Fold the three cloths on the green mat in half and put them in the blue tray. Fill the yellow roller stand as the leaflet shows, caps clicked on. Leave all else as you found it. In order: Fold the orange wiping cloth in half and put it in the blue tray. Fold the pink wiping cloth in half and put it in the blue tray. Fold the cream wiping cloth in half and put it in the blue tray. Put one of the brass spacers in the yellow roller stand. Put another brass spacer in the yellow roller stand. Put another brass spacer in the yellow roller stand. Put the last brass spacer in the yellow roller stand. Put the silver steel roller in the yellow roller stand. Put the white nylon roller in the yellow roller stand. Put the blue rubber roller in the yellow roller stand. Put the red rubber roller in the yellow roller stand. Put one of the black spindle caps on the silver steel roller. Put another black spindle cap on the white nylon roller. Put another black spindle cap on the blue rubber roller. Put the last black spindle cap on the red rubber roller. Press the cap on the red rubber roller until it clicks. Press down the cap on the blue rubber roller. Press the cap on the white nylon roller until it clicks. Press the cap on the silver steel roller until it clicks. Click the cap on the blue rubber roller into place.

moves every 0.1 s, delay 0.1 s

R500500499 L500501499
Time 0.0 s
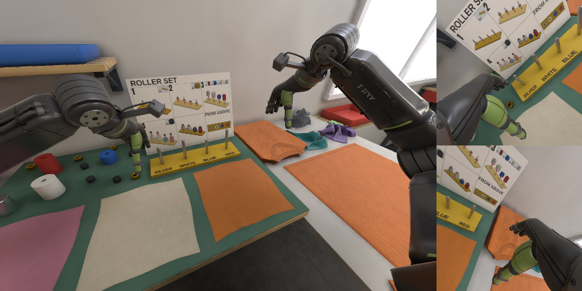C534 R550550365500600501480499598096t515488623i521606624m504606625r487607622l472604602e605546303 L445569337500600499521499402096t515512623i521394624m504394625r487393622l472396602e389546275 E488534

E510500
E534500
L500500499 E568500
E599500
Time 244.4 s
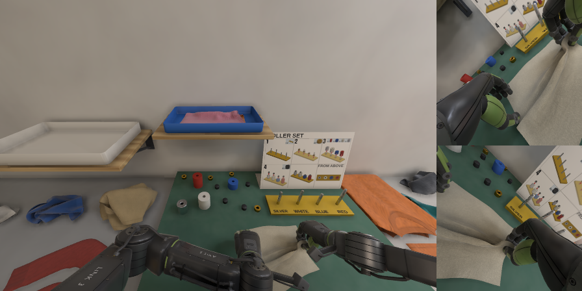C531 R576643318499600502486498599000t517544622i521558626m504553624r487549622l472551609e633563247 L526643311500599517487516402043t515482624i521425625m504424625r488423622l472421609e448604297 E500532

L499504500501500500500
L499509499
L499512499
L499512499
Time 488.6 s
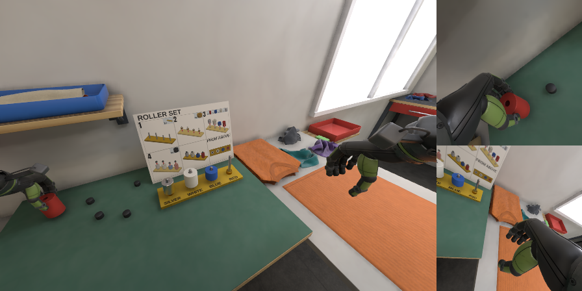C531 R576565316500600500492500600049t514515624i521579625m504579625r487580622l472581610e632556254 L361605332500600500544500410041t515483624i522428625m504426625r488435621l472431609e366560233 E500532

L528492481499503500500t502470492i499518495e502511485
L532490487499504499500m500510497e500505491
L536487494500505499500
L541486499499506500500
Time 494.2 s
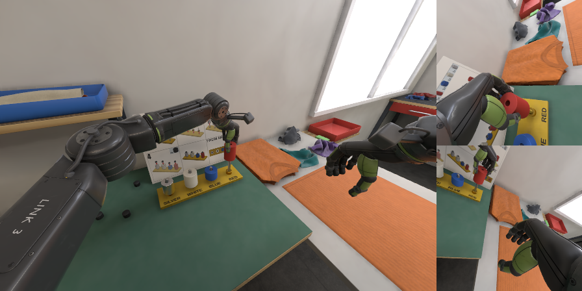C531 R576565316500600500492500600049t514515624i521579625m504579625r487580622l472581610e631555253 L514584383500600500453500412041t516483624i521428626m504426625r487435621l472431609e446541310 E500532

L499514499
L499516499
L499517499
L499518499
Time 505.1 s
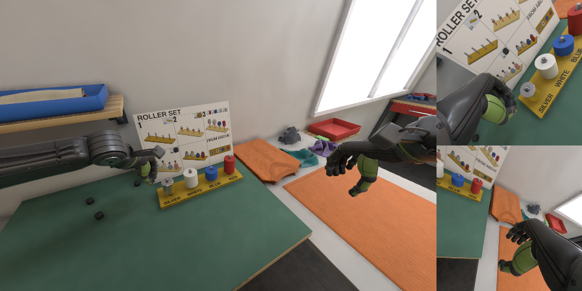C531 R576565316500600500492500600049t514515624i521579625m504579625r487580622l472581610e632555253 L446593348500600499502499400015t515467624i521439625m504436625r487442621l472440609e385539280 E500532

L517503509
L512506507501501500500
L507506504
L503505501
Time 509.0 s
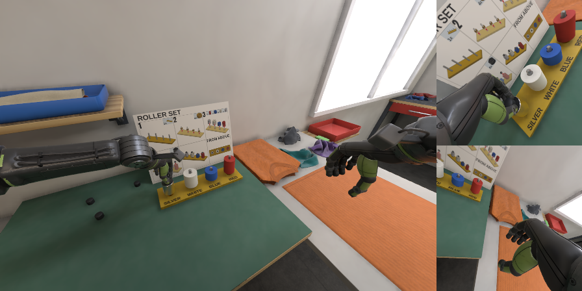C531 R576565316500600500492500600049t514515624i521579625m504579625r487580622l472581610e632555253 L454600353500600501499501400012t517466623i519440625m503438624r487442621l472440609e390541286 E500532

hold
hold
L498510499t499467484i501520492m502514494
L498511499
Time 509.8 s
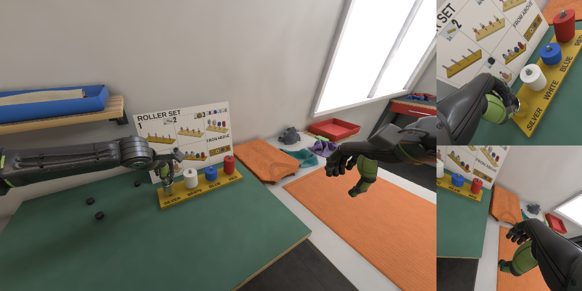C531 R576565316500600500492500600049t514515624i521579625m504579625r487580622l472581610e631555253 L454600353500600501498501400010t516466623i523445623m503436624r487442621l472440609e390542287 E500532

hold
L497512500
hold
L496513500t505465482i498514494m502512497
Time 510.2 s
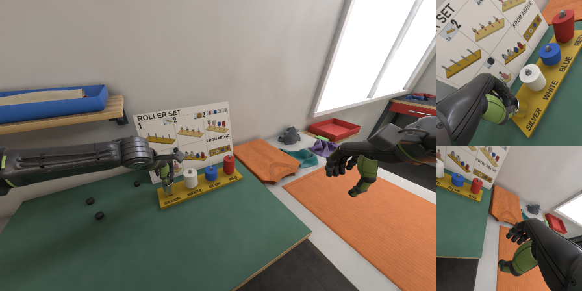C531 R576565316500600500492500600049t514515624i521579625m504579625r487580622l472581610e631555253 L454601353500600501498501400010t515465623i522445623m503436624r487442621l472440609e390542287 E500532

L496514500
L496514500498500500500
hold
hold
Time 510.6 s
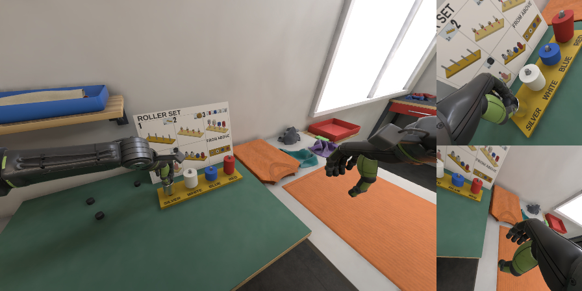C531 R576565316500600500492500600049t514515624i521579625m504579625r487580622l472581610e631555254 L454601353500600501498501400010t517464623i521444624m503435625r487442621l472440609e389542287 E500532

L496512500t502472487i499511495m501511497
L497511500t501480492i499507497m501509498
L497509500t499488496i499503499m501506499
L497507499t498492498i500501500
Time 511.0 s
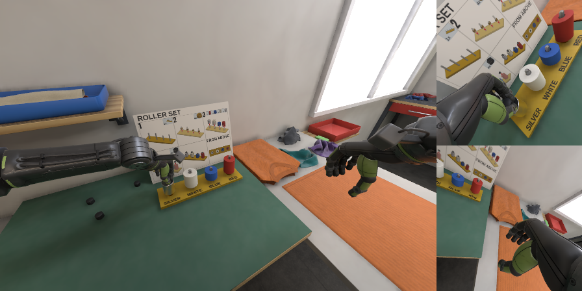C531 R576565316500600500492500600049t514515624i521579625m504579625r487580622l472581610e631555253 L454601353500600501498501400010t518465623i521443624m504436625r487442621l472440609e389542287 E500532

L498505499t498495499i500499500m501504500
L498503499t498496499i500499500
L498502499t498497499i500499500m500503499
L498502499t497501500i500497501m500502500
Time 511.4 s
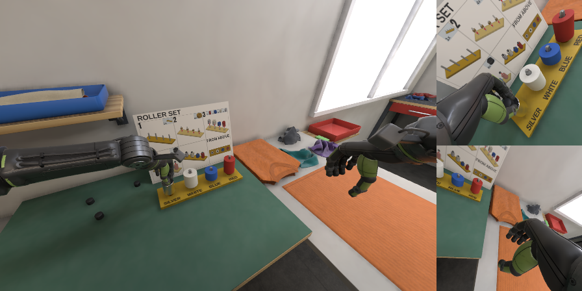C531 R576565316500600500492500600049t514515624i521579625m504579625r487580622l472581610e632555253 L454600352500600500498500400013t518466623i521441624m504435626r487442621l472440609e390542287 E500532

hold
hold
L499501499t498500500i499500500
hold
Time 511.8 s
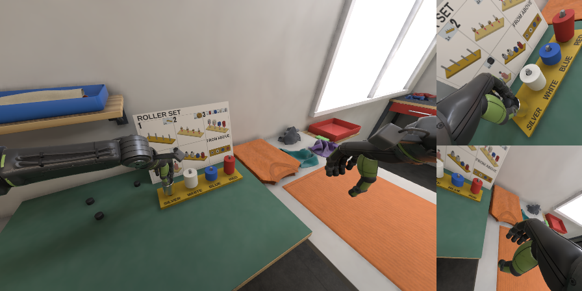C531 R576565316500600500492500600049t514515624i521579625m504579625r487580622l472581610e632555253 L454600352500600500498500400016t517468624i521439625m504435626r487442621l472440609e390542286 E500532

L499500499
L499499499
L499498499
L499497499
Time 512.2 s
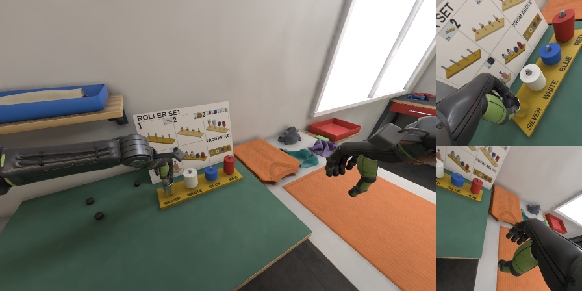C531 R576565316500600500492500600049t514515624i521579625m504579625r487580622l472581610e632555253 L454600352500600499498499400017t517468624i520438625m504435626r487442621l472440609e390541286 E500532

hold
L499499499
hold
Lt500499500
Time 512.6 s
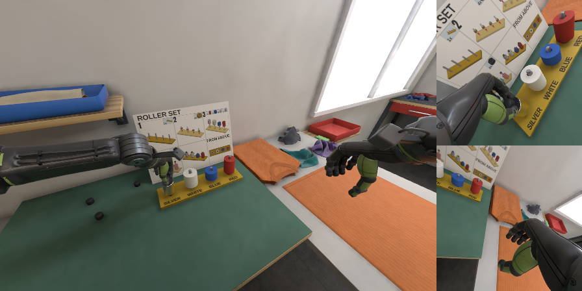C531 R576565316500600500492500600049t514515624i521579625m504579625r487580622l472581610e632555253 L454599352500600499498499400017t517468624i520438625m504435626r487442621l472440609e390541286 E500532

hold
hold
L499501499
L499503500
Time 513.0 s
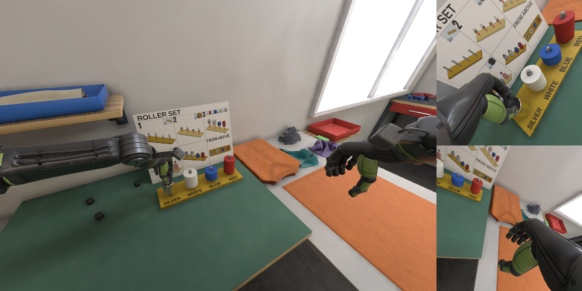C531 R576565316500600500492500600049t514515624i521579625m504579625r487580622l472581610e632555253 L454599352500600499498499400017t517469624i520438625m504435626r487442621l472440609e390541286 E500532

L499504500
L499504499
L499503499
hold
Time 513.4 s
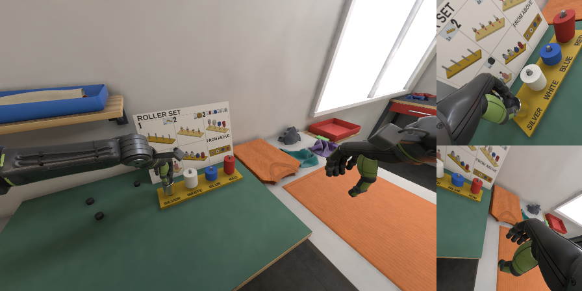C531 R576565316500600500492500600049t514515624i521579625m504579625r487580622l472581610e632555253 L454600352500600499498499400017t517469624i520439625m504435626r487442621l472440609e390542286 E500532

hold
hold
Lt500499500m500501500
Lt500501500i500499500m500499500r500499500l500499500
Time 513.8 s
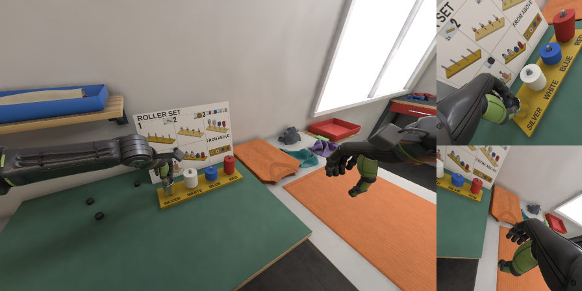C531 R576565316500600500492500600049t514515624i521579625m504579625r487580622l472581610e632555253 L454600352500600499498499400017t518469624i520439625m504435626r487442621l472440609e390542286 E500532

Lt500504500i500496500m500496500r500496500l500496500
Lt500506500i500494500m500494500r500494500l500494500
Lt499508500i500492500m500492499r500490500l500490500
Lt498505500r500490500l500490500
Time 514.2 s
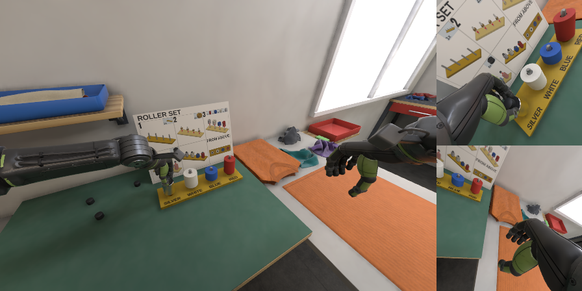C531 R576565316500600500492500600049t514515624i521579625m504579625r487580622l472581610e632555253 L454600352500600499498499400029t517475624i520432625m504430626r487435621l472433609e390542286 E500532

Lt498503500
Lm500501500
hold
hold
L500496500t499501500i500499500r500499500l500499500
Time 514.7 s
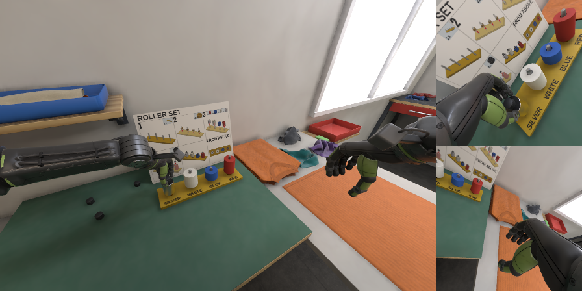C531 R576565316500600500492500600049t514515624i521579625m504579625r487580622l472581610e632555253 L454600352500600499498499400034t516478624i521429625m504428625r487429621l472427609e390542286 E500532

L500491499t499502500i500498500m500499500r500498500l500498500
L498486498
L496485497e498490494
L489489495
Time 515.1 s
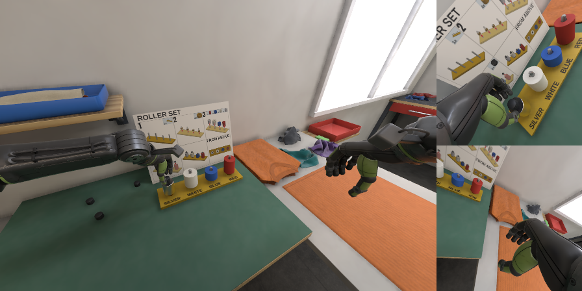C531 R576565316500600500492500600049t514515624i521579625m504579625r487580622l472581610e632555253 L453595352500600499498499400037t515479624i521427625m504427625r487427621l472425609e389539285 E500532

L481495491500498500500
L470502487500495500500
L461507483500493500500
L455510481500492500500
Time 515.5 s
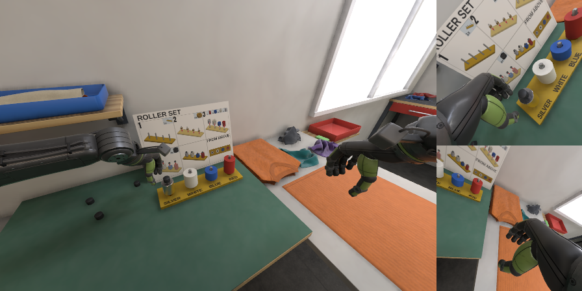C531 R576565316500600500492500600049t514515624i521579625m504579625r487580622l472581610e632555253 L441594347500600499505499400037t515479624i521427625m504427625r487427621l472425609e381541276 E500532

L452512480500491500500
L453513481500491500500
L455514483500492500500
L456516483500493500500
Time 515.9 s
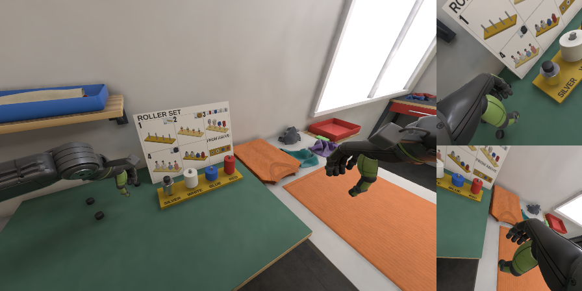C531 R576565316500600500492500600049t514515624i521579625m504579625r487580622l472581610e632555253 L421599339501600500518500402037t515479624i521427625m504427625r487427621l472425609e371549259 E500532

L456518483500494501500
L460519485499494501500
L465520487499495500500
L473520490500496500500
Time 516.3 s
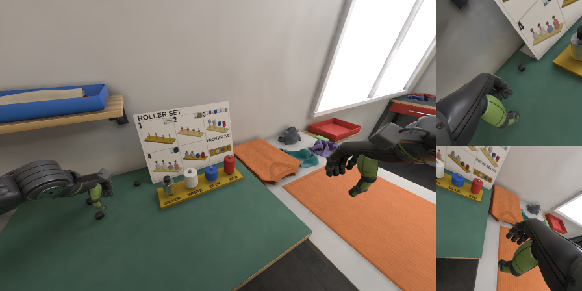C531 R576565316500600500492500600049t514515624i521579625m504579625r487580622l472581610e632555253 L403607332501600499526499404037t515479624i521427625m504427625r487427621l472425609e367556245 E500532

L482518494
L491514497500498500500
L496510498
L499505499
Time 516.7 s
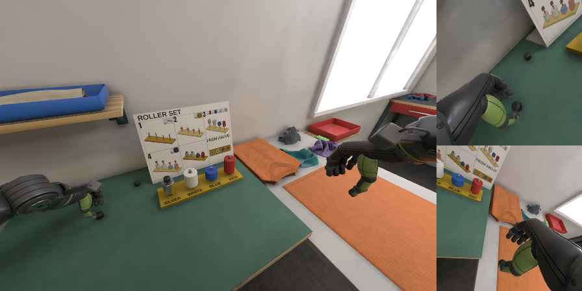C531 R576565316500600500492500600049t514515624i521579625m504579625r487580622l472581610e632555253 L398613330501600499529499404037t515479624i521427625m504427625r487427621l472425609e367558241 E500532

hold
L500501500
hold
L500502500
L500506500
L501511500
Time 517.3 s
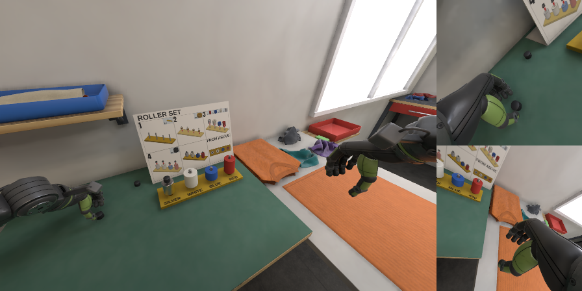C531 R576565316500600500492500600049t514515624i521579625m504579625r487580622l472581610e632555253 L398614330501600499529499404037t515479624i521427625m504427625r487427621l472425609e367558241 E500532

L501514500
L500513500
L500509499
hold
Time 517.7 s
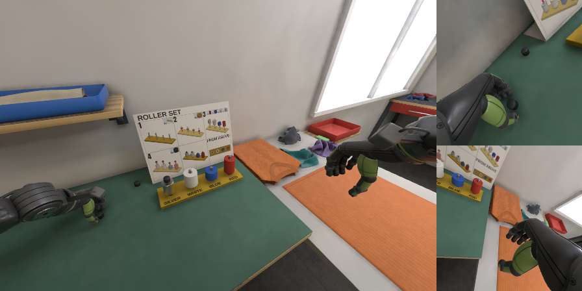C531 R576565316500600500492500600049t514515624i521579625m504579625r487580622l472581610e632555253 L398619330501600499529499404037t515479624i521427625m504427625r487427621l472425609e367559242 E500532

hold
hold
Lt500495500i500504500m500505500r500505500l500506500
hold
Lt500495500i500504500m500505500r500505500l500506500
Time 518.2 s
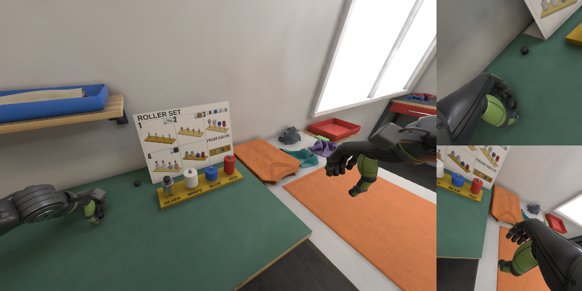C531 R576565316500600500492500600049t514515624i521579625m504579625r487580622l472581610e632555253 L398620330501600499529499404030t515476624i521430625m504431625r487430621l472429609e367559242 E500532

Lt500496500i500504500m500505500r500505500l500505500
Lt500496500i500504500m500505500r500505500l500505500
Lt500496500i500504500m500505500r500505500l500505500
Lt500496500i500504500m500505500r500505500l501505500
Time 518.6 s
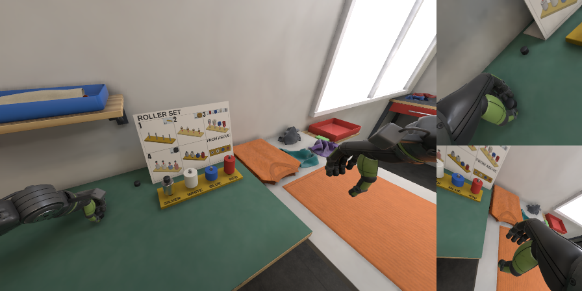C531 R576565316500600500492500600049t514515624i521579625m504579625r487580622l472581610e632555253 L398620330501600499529499404021t515471624i521435625m504436625r487436622l472436609e367559242 E500532

Lt500501500i500504500m500501500r500505500l501505500
Lt500501500i500504501m500499500r500505500l500505500
Li500504500r500505500l500505500
Lt500493498i500501499m500502499r500502500l500501500
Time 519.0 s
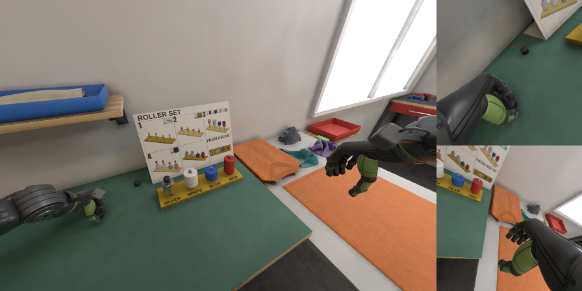C531 R576565316500600500492500600049t514515624i521579625m504579625r487580622l472581610e632555253 L398620330501600499529499404020t515473625i521439626m504437626r487443622l472442609e367559242 E500532

Lt501486497i500503498m500505499l500499500
Lt501488497m500504499
Lt501489497i500506498m500504498
Lt501488497i500508498m501506498
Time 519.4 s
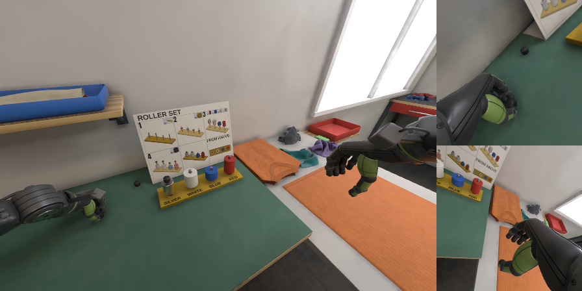C531 R576565316500600500492500600049t514515624i521579625m504579625r487580622l472581610e632555253 L398620330501600499529499404016t516469624i521437625m504437626r487443622l472441609e367559242 E500532

Lt501487497
Lt500487496i500508497
Lm500506498
hold
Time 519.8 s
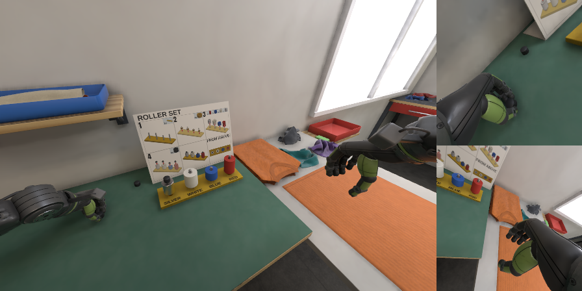C531 R576565316500600500492500600049t514515624i521579625m504579625r487580622l472581610e632555253 L398620330501600499529499404016t516469624i522438625m504438626r487443622l472441609e367559242 E500532

L501497500
L502490500500501500500
L504483501
L507477502500502500500
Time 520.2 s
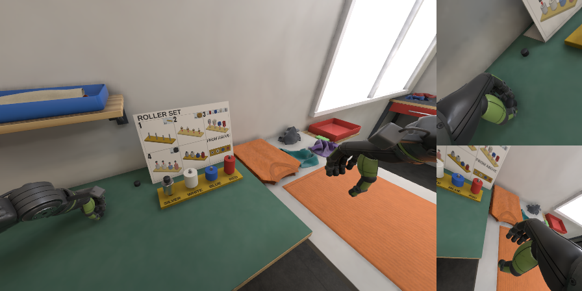C531 R576565316500600500492500600049t514515624i521579625m504579625r487580622l472581610e632555253 L399615330501600499529499404016t515469624i522438625m504438626r487443622l472441609e367558241 E500532

L514475505500504500500
Re499500500 L524474509500505500500e503488518
L533475513500506500500e506483527
L540476516500506500500
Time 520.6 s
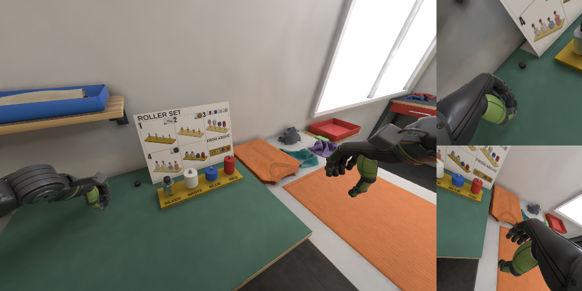C531 R576565316500600500492500600049t514515624i521579625m504579625r487580622l472581610e632556253 L408604334501600500521500402016t515469624i522438625m504438626r487443622l472441609e368554249 E500532

L542479516500507500500
L541482516500507500500
L542485516500507500500
L543487517500507500500e518481534
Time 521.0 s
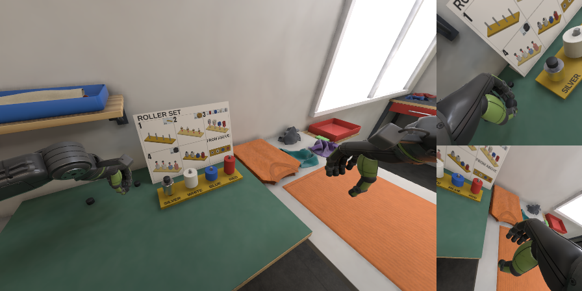C531 R576565316500600500493500600049t514515624i521579625m504579625r487580622l472581610e632556254 L427596341500600499511499401016t515469624i522438625m504438626r487443622l472441609e374546264 E500532

L543489517500507500500e521482534
L544490519501507500500e524484534
L543494518501507499500e526486532
L542496518500507499500
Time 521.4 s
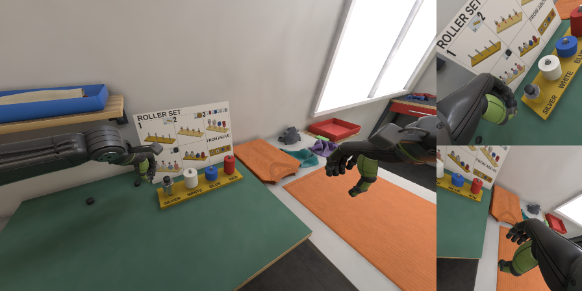C531 R576565316500600500493500600049t514515624i521579625m504579625r487580622l472581610e632556254 L446591349500600500500500400016t515469624i522438625m504438626r487443622l472441609e384538279 E500532

L541498518500507500500
L540500518500506500500t501487496i499507498m500507497
L538501517501505500500
L534500516501505500500
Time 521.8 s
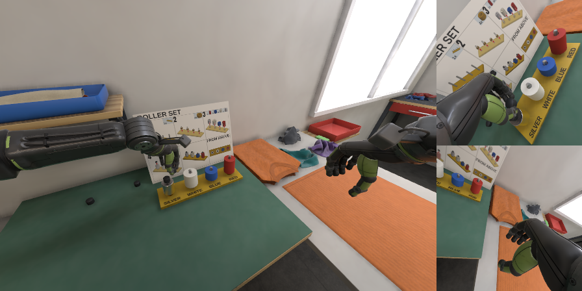C531 R576565316500600500492500600049t514515624i521579625m504579625r487580622l472581610e631556253 L464590357500600499491499400016t516469624i521438625m504438625r487443622l472441609e397536291 E500532

L527502513500504499500
L519504509500503499500e517498511
L511505505
L505505503
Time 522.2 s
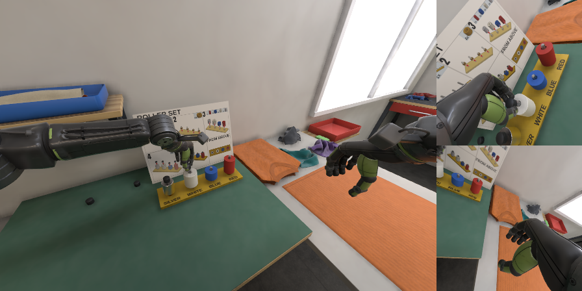C531 R576565316500600500493500600049t514515624i521579625m504579625r487580622l472581610e631556253 L473592362500600499486499401016t516469624i521438625m503438625r487443622l472441609e405536297 E500532

L502505501501500500500
hold
hold
hold
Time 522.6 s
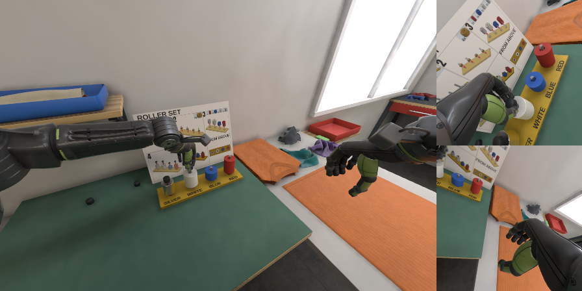C531 R576565316500600500492500600049t514515624i521579625m504579625r487580622l472581610e631556254 L474593363500600500486500401016t516469624i521438625m503438625r487443622l472441609e406536297 E500532

hold
hold
L499500498
hold
L499500499
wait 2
L499501500
L499502500
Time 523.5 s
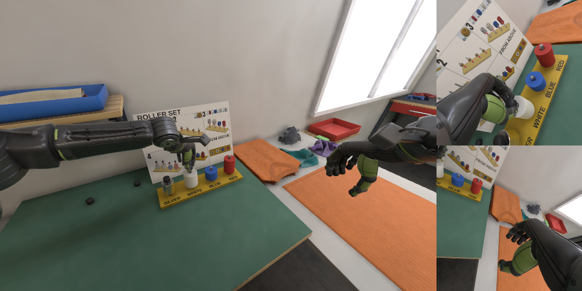C531 R576565316500600500492500600049t514515624i521579625m504579625r487580622l472581610e631556254 L473593362500600500486500401016t516469624i521438625m503438625r487443622l472441609e405536297 E500532

L499503499
L499503499t499487496m501507497
L500503499
L500504499
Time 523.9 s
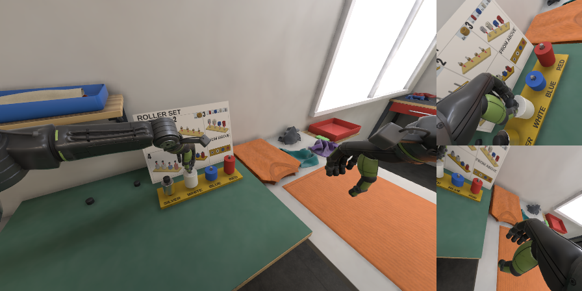C531 R576565316500600500492500600049t514515624i521579625m504579625r487580622l472581610e631556254 L473593362500600500486500401016t516469624i521438625m504438625r487443622l472441609e405537297 E500532

L500505499
L499505500
L499505500
L499505499
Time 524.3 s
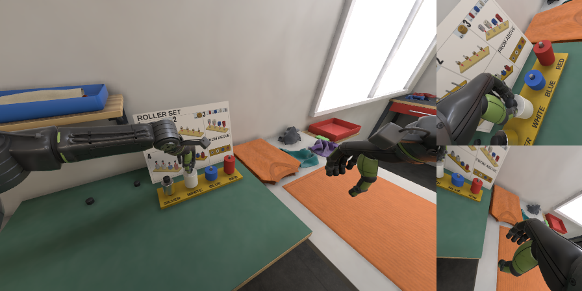C531 R576565316500600500492500600049t514515624i521579625m504579625r487580622l472581610e631556254 L473595363500600500486500401016t515469624i521438625m504438625r487443622l472441609e405538298 E500532

L500504499
L499503499
L499502499
hold
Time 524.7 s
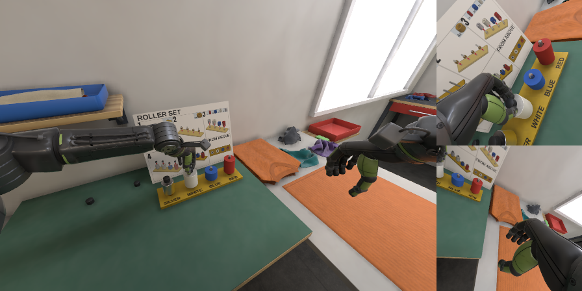C531 R576565316500600500492500600049t514515624i521579625m504579625r487580622l472581610e631556254 L473596362500600500486500401016t515469624i521438625m504438625r487443622l472441609e405538298 E500532

Lt500485496i499509498
Lt500483494i499510497m501508496
Lt500486496i499508498m501506498
Lt500495499i500503499m500502499
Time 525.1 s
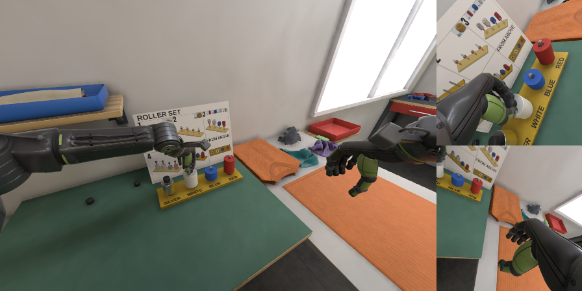C531 R576565316500600500492500600049t514515624i521579625m504579625r487580622l472581610e631556254 L473596362500600500486500401016t515469624i520438625m505438625r487443622l472441609e405538298 E500532

Lt500501500i500499500m499499500r500499500l500499500
Lt500503500i500497500m500497500r500496500l500496500
Lt500505500i500495500m500495500r500494500l500494500
Lt500508500i500492500m500492500r500487500l500488500
Lt500505500i500494500m500494500
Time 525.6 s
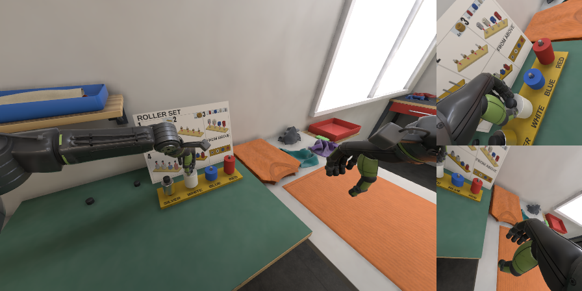C531 R576565316500600500492500600049t514515624i521579625m504579625r487580622l472581610e631556254 L473597362500600500486500401025t515473624i521434625m504433625r487438622l472436609e405538298 E500532

Li500497500m500497500l500493500
hold
hold
hold
L500496500t500501500i500499500m500499500r500499500l500499500
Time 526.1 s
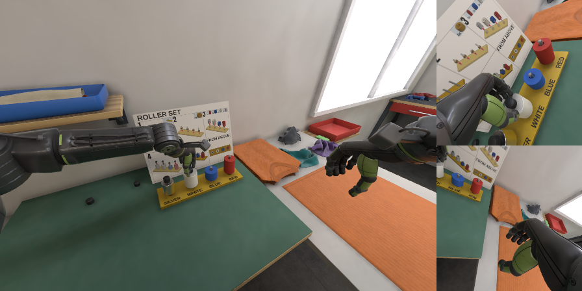C531 R576565316500600500492500600049t514515624i521579625m504579625r487580622l472581610e631556254 L473597362500600500486500401033t515477624i521429625m504429625r487429622l472427609e405538298 E500532

L500492499t500502500i500498500m500498500r500498500l500498500
L498487498
L495485497t500502500r500498500l500498500
L490489495
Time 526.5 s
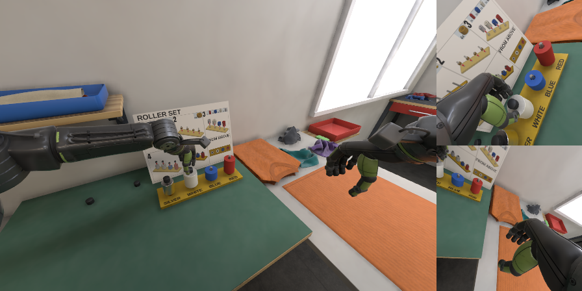C531 R576565316500600500492500600049t514515624i521579625m504579625r487580622l472581610e631556254 L473592362500600500486500401037t515479624i521427625m504427625r487427622l472425609e404536297 E500532

L483495492500499500500
L473500487500496500500
L464502484500494500500e474500479
L456504481500493500500e469500472
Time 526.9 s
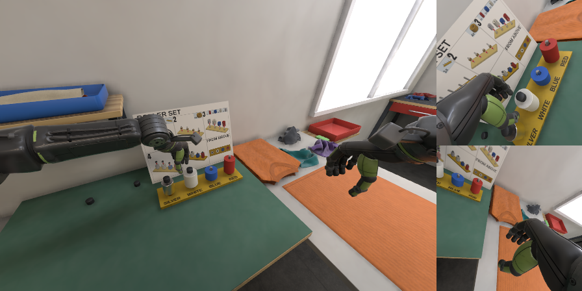C531 R576565316500600500492500600049t514515624i521579625m504579625r487580622l472581610e631556253 L464590358500600500490500400038t515480624i521427625m504427625r487426622l472424609e395536290 E500532

L452505480500491500500
L451505481499491500500
L452506482499491500500
L454507485500492500500
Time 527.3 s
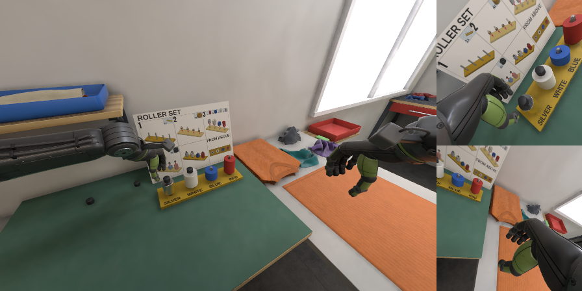C531 R576565316500600500492500600049t514515624i521579625m504579625r487580622l472581610e632556254 L443592350500600500503500400038t515480624i521427625m504427625r487426622l472424609e382540276 E500532

L455509488500492500500
L456512490499493500500
L455514492500493501500e485511472
L455515494500493501500
